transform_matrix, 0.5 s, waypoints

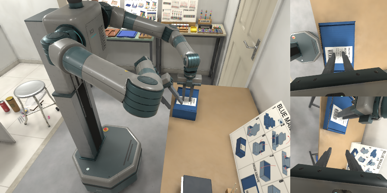R 537 -131 962, 59 -1 -81, 81 -1 59, 60. L 605 36 863, 0 0 -100, 100 -1 0, 27. Base. Camera 540 -838 1590, -16 75 -64, 98 18 -4
right matrix: 0.011 0.809 0.588 0.537 1.000 -0.007 -0.009 -0.131 -0.003 0.588 -0.809 0.962; gripper: 0.060
left matrix: 0.005 1.000 0.004 0.605 1.000 -0.005 0.001 0.036 0.001 0.004 -1.000 0.863; gripper: 0.027
base: 0.000 0.000 0.000

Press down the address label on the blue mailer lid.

right matrix: 0.003 0.810 0.587 0.538 1.000 -0.003 -0.001 -0.132 0.001 0.587 -0.810 0.962
left matrix: 0.007 1.000 -0.003 0.583 1.000 -0.007 -0.001 0.099 -0.001 -0.003 -1.000 0.942; gripper: 0.043
